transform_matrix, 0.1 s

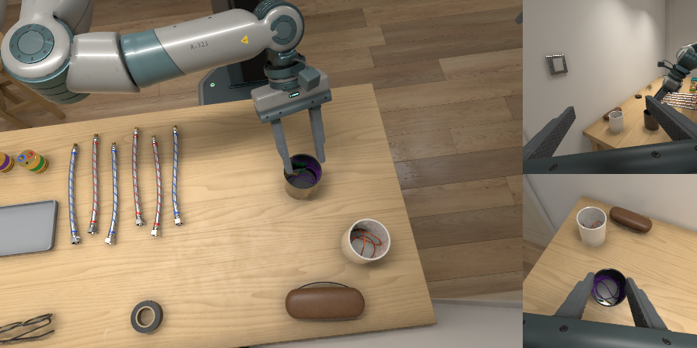R 612 74 135, 56 12 -82, 21 -98 0, 57. L 536 481 316, 63 -77 -7, -77 -64 2, 128. Camera 853 -1 751, -34 -2 -94, 11 99 -6
right matrix: 0.801 0.213 0.559 0.612 0.173 -0.977 0.125 0.074 0.573 -0.003 -0.820 0.135; gripper: 0.057
left matrix: 0.061 -0.772 0.633 0.536 -0.040 -0.635 -0.771 0.481 0.997 0.022 -0.070 0.316; gripper: 0.128

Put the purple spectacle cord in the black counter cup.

right matrix: 0.801 0.213 0.560 0.580 0.176 -0.977 0.121 0.067 0.573 0.002 -0.820 0.174; gripper: 0.072
left matrix: 0.060 -0.772 0.633 0.536 -0.041 -0.636 -0.771 0.481 0.997 0.021 -0.070 0.316
